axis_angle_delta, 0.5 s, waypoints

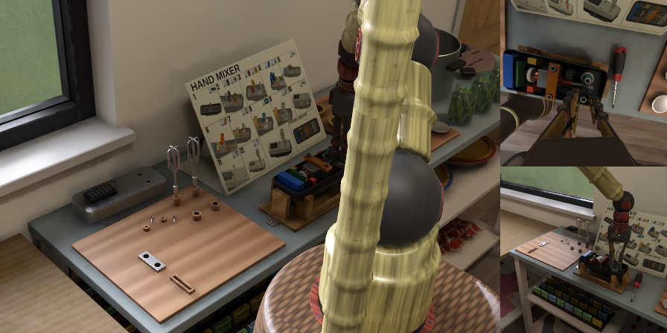R 472 -591 125, 0 0 -100, 18 -98 0, 20. Base. Camera -300 695 1038, 53 -64 -55, -75 -66 5

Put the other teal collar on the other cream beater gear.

position: 0.1 -0.1 -1.0; rotation: 0.16 -0.88 0.44 0.3; gripper: 1.2
base: 0.0 0.0 0.0
